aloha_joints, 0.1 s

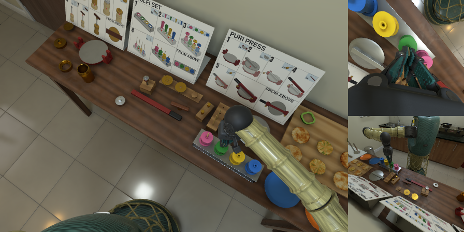R joints 121 92 69 133 -83 -98 49, 468 -450 142, 0 0 -100, 11 99 0, 3. Torso joints 557. Base. Camera 207 -256 1043, 38 1 -93, -1 -100 -1
[2.111, 1.600, 1.209, 2.328, -1.457, -1.712, 0.852, 0.03, 0.557, 0.000, 0.000, 0.000]

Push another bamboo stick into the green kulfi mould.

[2.110, 1.600, 1.208, 2.328, -1.457, -1.710, 0.852, 0.14, 0.557, 0.000, 0.000, 0.001]
